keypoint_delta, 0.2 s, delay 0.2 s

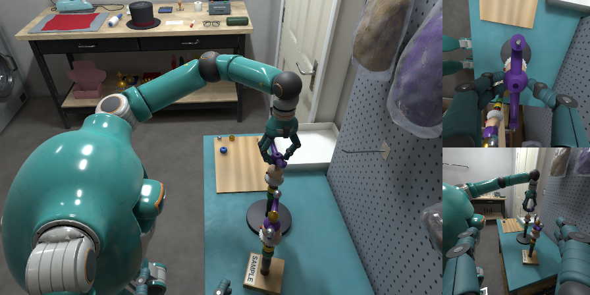R -72 523 254, 26 7 96, 96 -13 -25, 126, tips 0 -75 146, 12 74 147, -12 74 147. L 160 629 687, 1 100 -1, 99 0 15, 34, tips 0 26 145, 12 -26 147, -12 -24 146. Base. Camera 934, -1 65 76, 100 1 0

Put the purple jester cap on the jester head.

L500506500485501498515501502t500490497i500509498m500507498 B500500500
